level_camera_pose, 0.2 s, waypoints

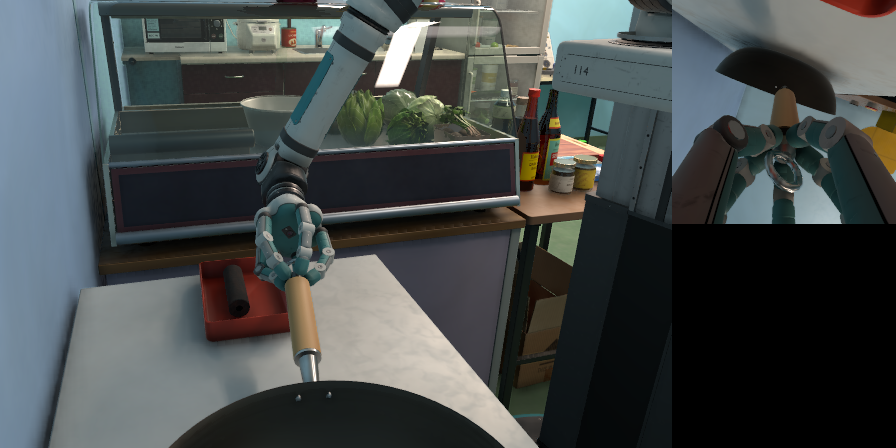R -47 357 678, 15 27 -95, 85 -52 -2, 18, tips 0 -16 146, 16 -5 146, 10 14 147, -11 14 147, -16 -6 146. Base. Camera 480, 1 38 92, 100 -2 0
R488589420515527405585448498018t500500500i500500500m500500500r500500500l500500500 B500500500

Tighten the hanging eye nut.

R488589420515527405598487512025t500496500i504499500m502503499r498504500l496499500
